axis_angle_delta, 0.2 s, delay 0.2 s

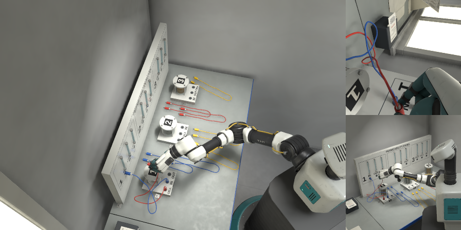R 572 -529 224, 54 -62 -57, 75 66 0, 3, tips 14 34 124, 16 58 126, 7 45 63, -10 43 56, -22 42 51. Base. Camera 804 114 1762, -26 -46 -85, -86 51 -1

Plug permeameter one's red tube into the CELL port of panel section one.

position: -0.1 0.2 0.1; rotation: -0.84 -0.47 0.26 0.1; gripper: 0.0; thumb: 0.1 1.4 -0.4; index: 0.2 -1.5 -0.5; middle: 0.0 0.0 0.0; ring: 0.0 0.0 0.0; little: 0.1 0.0 0.0
base: -1.9 -1.9 -0.1
